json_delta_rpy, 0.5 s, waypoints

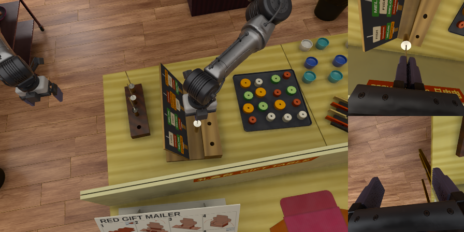R 376 -413 287, 0 0 -100, 0 100 0, 94. L 554 127 324, 0 0 -100, 0 100 0, 4. Base. Camera 877 36 1047, -41 1 -91, 15 99 -5

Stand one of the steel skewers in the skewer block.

{"right": {"position": {"x": 0.1, "y": -0.2, "z": -0.1}}, "left": {"position": {"x": 28.9, "y": 64.9, "z": -75.3}, "rotation": {"roll": 0.2, "pitch": -0.1, "yaw": 0.0}, "grip": 0.00}, "base": {"forward": -0.1, "left": 0.0, "turn_left": 0.0}}
